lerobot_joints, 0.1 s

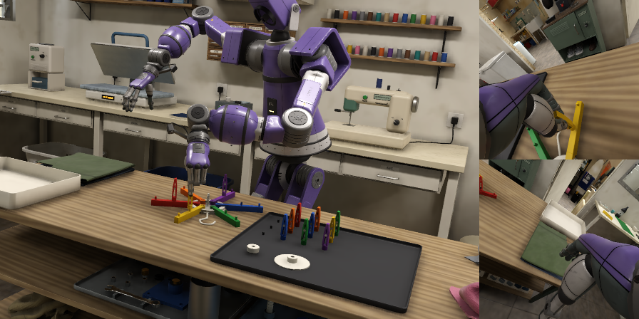R joints 21 116 -35 121 98 -17 3, 371 -390 222, 0 0 -100, 95 30 0, 96, tips 15 -12 123, 21 106 124, 4 106 125, -13 107 122. L joints 59 29 -56 87 11 -102 100, 535 228 79, 4 4 -100, -49 -87 -5, 0, tips 14 -36 124, 16 -56 125, 7 -45 64, -10 -38 59. Torso joints 507. Base. Camera 1321 1367 489, -63 -75 -22, -78 62 9
{"right_j1.pos": 20.8, "right_j2.pos": 115.7, "right_j3.pos": -34.9, "right_j4.pos": 121.1, "right_j5.pos": 98.3, "right_j6.pos": -17.0, "right_j7.pos": 2.9, "right_grip.pos": 100, "right_thumb_x.pos": 15.0, "right_thumb_y.pos": -12.0, "right_thumb_z.pos": 123.1, "right_index_x.pos": 21.1, "right_index_y.pos": 105.6, "right_index_z.pos": 124.2, "right_middle_x.pos": 4.0, "right_middle_y.pos": 106.3, "right_middle_z.pos": 125.3, "right_ring_x.pos": -12.5, "right_ring_y.pos": 106.7, "right_ring_z.pos": 121.6, "left_j1.pos": 59.1, "left_j2.pos": 29.0, "left_j3.pos": -55.9, "left_j4.pos": 86.7, "left_j5.pos": 11.3, "left_j6.pos": -101.8, "left_j7.pos": 99.5, "left_grip.pos": 0, "left_thumb_x.pos": 14.5, "left_thumb_y.pos": -36.1, "left_thumb_z.pos": 123.9, "left_index_x.pos": 16.0, "left_index_y.pos": -56.2, "left_index_z.pos": 125.4, "left_middle_x.pos": 6.6, "left_middle_y.pos": -44.5, "left_middle_z.pos": 63.5, "left_ring_x.pos": -10.1, "left_ring_y.pos": -38.1, "left_ring_z.pos": 58.7, "t1.pos": 507.0, "forward.pos": 0.0, "left.pos": 0.0, "turn_left.pos": 0.0}

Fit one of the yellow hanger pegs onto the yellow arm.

{"right_j1.pos": 20.8, "right_j2.pos": 115.6, "right_j3.pos": -34.8, "right_j4.pos": 121.1, "right_j5.pos": 98.3, "right_j6.pos": -17.1, "right_j7.pos": 2.9, "right_grip.pos": 100, "right_thumb_x.pos": 14.9, "right_thumb_y.pos": -12.0, "right_thumb_z.pos": 123.1, "right_index_x.pos": 21.1, "right_index_y.pos": 105.6, "right_index_z.pos": 124.3, "right_middle_x.pos": 3.9, "right_middle_y.pos": 106.3, "right_middle_z.pos": 125.3, "right_ring_x.pos": -12.6, "right_ring_y.pos": 106.7, "right_ring_z.pos": 121.6, "left_j1.pos": 58.9, "left_j2.pos": 29.0, "left_j3.pos": -55.9, "left_j4.pos": 86.6, "left_j5.pos": 11.3, "left_j6.pos": -101.6, "left_j7.pos": 99.5, "left_grip.pos": 0, "left_thumb_x.pos": 19.0, "left_thumb_y.pos": -67.1, "left_thumb_z.pos": 109.4, "left_index_x.pos": 22.4, "left_index_y.pos": -26.4, "left_index_z.pos": 109.6, "left_middle_x.pos": 6.6, "left_middle_y.pos": -44.5, "left_middle_z.pos": 63.3, "left_ring_x.pos": -10.1, "left_ring_y.pos": -38.4, "left_ring_z.pos": 58.6, "t1.pos": 506.9, "forward.pos": 0.0, "left.pos": 0.0, "turn_left.pos": 0.0}
